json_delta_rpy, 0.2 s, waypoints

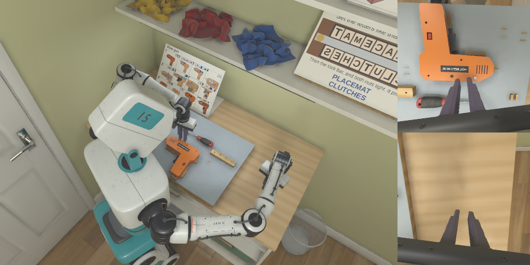R 589 -271 88, -1 0 -100, 18 -98 0, 22. L 420 204 86, 0 0 -100, -51 86 0, 17. Base. Camera -85 -565 1342, 38 48 -79, 82 -58 4

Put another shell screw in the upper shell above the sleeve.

{"right": {"position": {"x": 0.2, "y": -0.3, "z": -0.4}, "rotation": {"roll": 0.1, "pitch": 0.0, "yaw": 0.0}}, "left": {"position": {"x": 30.5, "y": -44.7, "z": 0.0}, "rotation": {"roll": -0.1, "pitch": -0.1, "yaw": -0.1}, "grip": 0.17}}
